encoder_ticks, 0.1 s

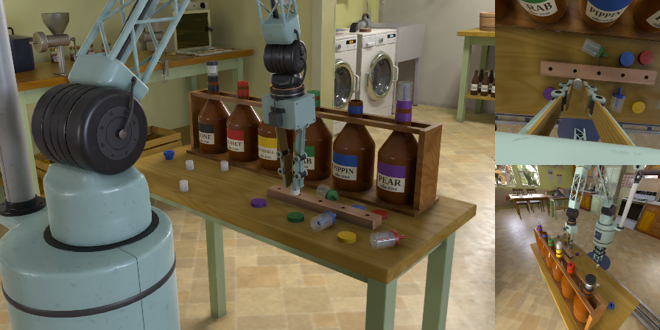R joints -8 38 126 -4 12 15, 665 81 87, 9 0 -100, -6 -100 0, 24. Torso joints 148. Camera -403 -779 586, 68 66 -32, 69 -73 -3
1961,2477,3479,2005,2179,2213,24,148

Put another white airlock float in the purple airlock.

1980,2434,3447,2025,2255,2174,21,148
